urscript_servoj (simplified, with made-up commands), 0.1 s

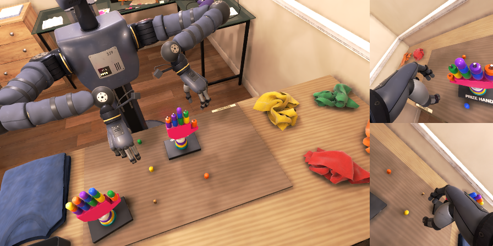R joints 101 30 -99 116 56 -83 94, 526 -60 177, 5 0 -100, 100 -7 5, 47, tips 15 16 124, 24 78 125, 6 77 125, -10 40 66, -21 39 60. L joints 110 60 -102 133 61 -91 97, 469 244 209, 6 0 -100, -91 -41 -5, 48, tips 15 -16 124, 24 -78 126, 7 -78 126, -10 -40 66, -22 -39 59. Torso joints 631. Base. Camera 995 -27 811, -59 23 -77, 48 87 -10
right: servoj([1.7556, 0.5239, -1.7282, 2.0168, 0.9847, -1.4531, 1.6345])
right: rq_move(131)
right: set_thumb([0.015, 0.016, 0.124])
right: set_index([0.024, 0.078, 0.125])
right: set_middle([0.006, 0.077, 0.125])
right: set_ring([-0.010, 0.040, 0.066])
right: set_little([-0.021, 0.039, 0.060])
left: servoj([1.9237, 1.0511, -1.7859, 2.3265, 1.0648, -1.5846, 1.7003])
left: rq_move(129)
left: set_thumb([0.015, -0.016, 0.124])
left: set_index([0.024, -0.078, 0.126])
left: set_middle([0.007, -0.078, 0.126])
left: set_ring([-0.010, -0.040, 0.066])
left: set_little([-0.022, -0.039, 0.059])
set_torso([0.631])
set_base([0.000, 0.000, 0.0000])

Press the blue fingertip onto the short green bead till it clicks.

right: set_middle([0.006, 0.078, 0.125])
left: servoj([1.8575, 0.9538, -1.8243, 2.3354, 1.0260, -1.6929, 1.9446])
left: rq_move(128)
left: set_little([-0.022, -0.040, 0.059])
